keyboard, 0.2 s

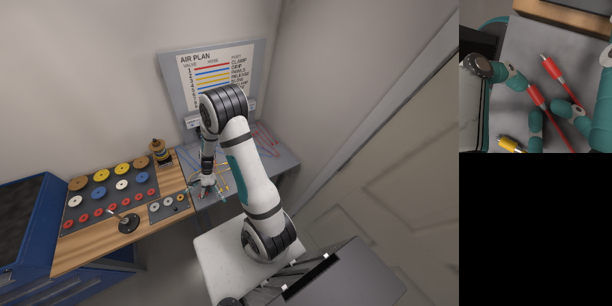R -129 810 379, -8 92 -39, 19 40 90, 37, tips 0 -27 133, 112 -36 130, 15 21 132, -16 21 132, -111 -36 131. Base. Camera 820, 0 77 64, 100 0 0

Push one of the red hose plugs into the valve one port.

> x2 thumb 0 2 0 middle -1 -1 0 ring 2 -1 -1
